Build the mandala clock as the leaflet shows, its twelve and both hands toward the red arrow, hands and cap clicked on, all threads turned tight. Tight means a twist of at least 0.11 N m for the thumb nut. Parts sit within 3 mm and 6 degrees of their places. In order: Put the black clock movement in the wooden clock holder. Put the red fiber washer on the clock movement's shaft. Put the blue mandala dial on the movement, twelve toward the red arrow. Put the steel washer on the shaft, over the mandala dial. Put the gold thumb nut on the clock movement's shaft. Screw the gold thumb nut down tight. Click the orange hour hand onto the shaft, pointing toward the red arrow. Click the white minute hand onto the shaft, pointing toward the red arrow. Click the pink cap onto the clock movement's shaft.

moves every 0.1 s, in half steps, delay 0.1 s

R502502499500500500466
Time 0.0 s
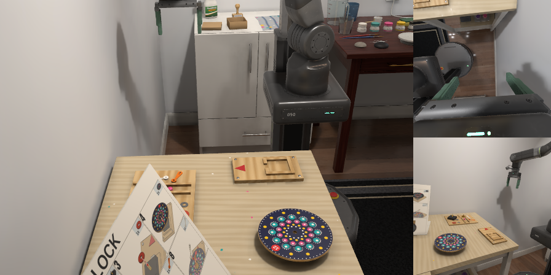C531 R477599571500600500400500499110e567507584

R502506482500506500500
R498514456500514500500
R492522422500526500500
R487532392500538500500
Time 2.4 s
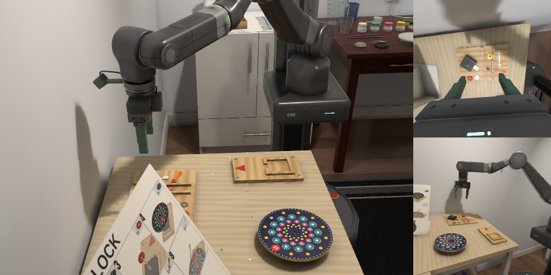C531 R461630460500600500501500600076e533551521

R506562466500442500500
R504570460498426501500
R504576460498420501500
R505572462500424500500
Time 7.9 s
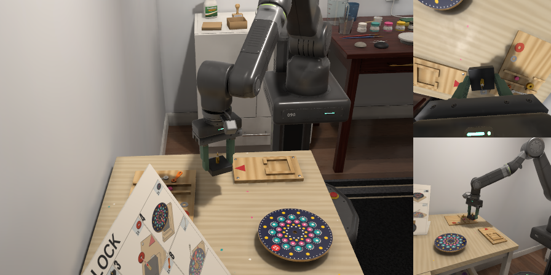C531 R505653469500600500412500452055e553536524

R611496561500402500500
R612496560500406500500
R612496560500412500500
R607498556502422499500
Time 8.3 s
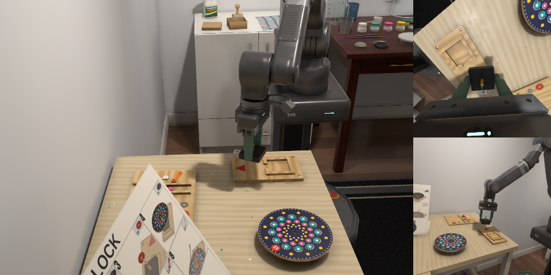C531 R528652481500600500464500407055e565525532

R583498546502442499500
R557500532499464498500
R530500517499482498500
R511500507
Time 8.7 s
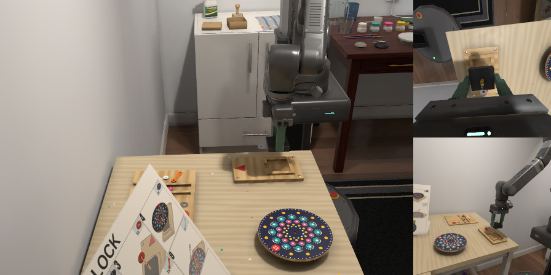C531 R544651490500600500502500400055e575519538

hold
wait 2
R503502501
R502502499
hold
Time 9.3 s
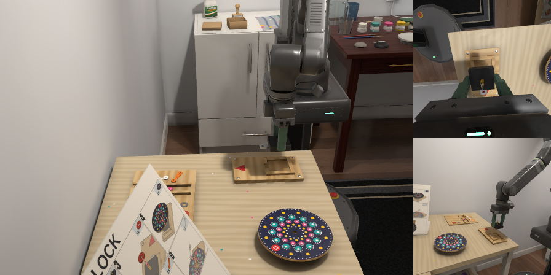C531 R544652490500600500503500400055e575519539

hold
hold
R504532499500502500500
R506560498
R506564498500502500500
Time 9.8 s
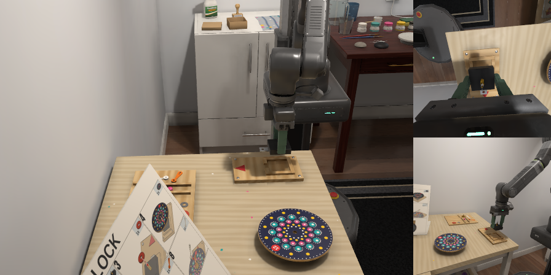C531 R544656490501600500502500400055e575520537

R504550500
R503542501
R503536501
R503520501
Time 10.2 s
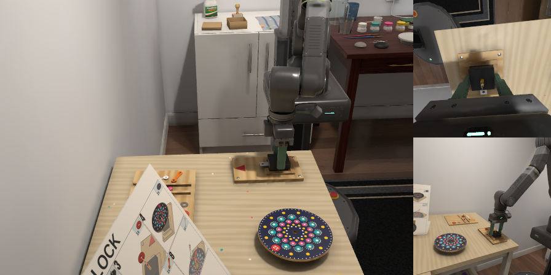C531 R545666489501600500501500400055e573526528

hold
hold
R503502501501500502513
hold
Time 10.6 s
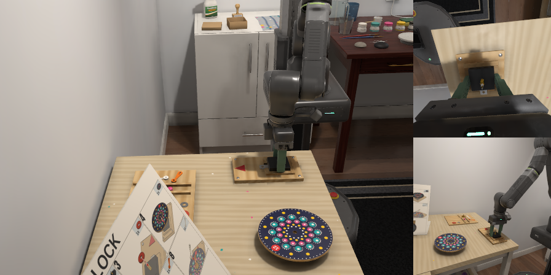C531 R545668489500600500501500400055e573528526

hold
hold
R501486502
R501458502
